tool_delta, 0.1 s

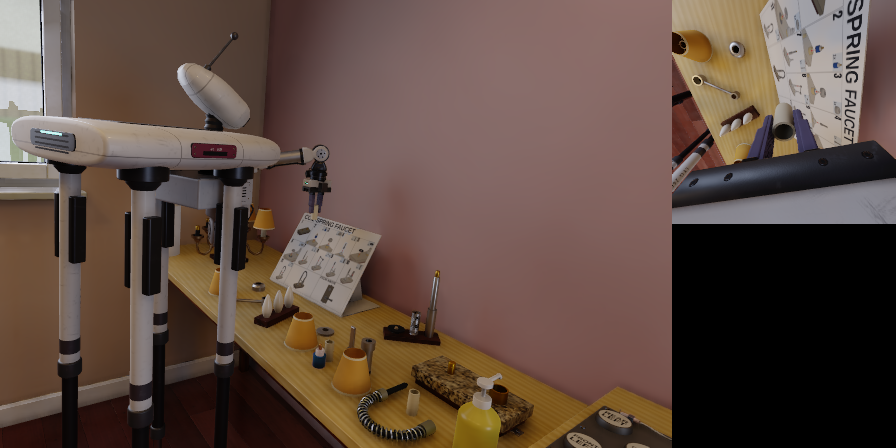R -58 283 1730, -1 100 1, 73 0 69, 26. Base. Camera 637, 2 19 98, 100 -9 0

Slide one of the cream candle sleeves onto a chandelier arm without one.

R500500500500500500497 B509540536
